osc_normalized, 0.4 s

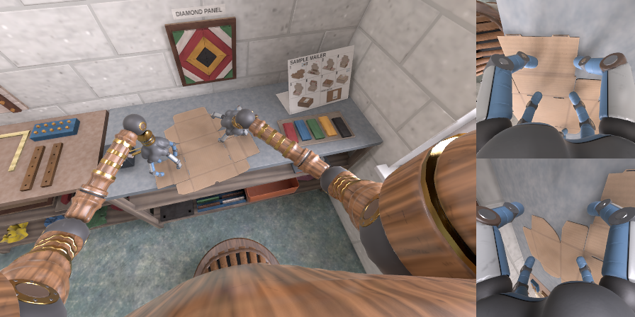R 783 -114 882, 60 17 -78, -68 63 -38, 159, tips 0 -90 179, 89 0 179, 0 89 179, -89 0 179. L 635 224 848, -9 -13 -99, 57 81 -16, 100, tips 0 60 179, 59 0 179, 0 -59 179, -59 0 179. Base. Camera 102 -14 1693, 49 -11 -86, -22 -97 0

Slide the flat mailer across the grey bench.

[-0.322, -0.136, -0.001, -0.006, 0.004, -0.152, -0.63, 0.000, 0.000, 0.000, 0.000, 0.000, 0.000, 0.000, 0.000, 0.000, 0.000, 0.000, 0.000, -0.106, -0.058, 0.002, -0.001, -0.001, -0.162, -0.01, 0.000, 0.000, 0.000, 0.000, 0.000, 0.000, 0.000, 0.000, 0.000, 0.000, 0.000, 0.000, 0.000, 0.000, 0.000]
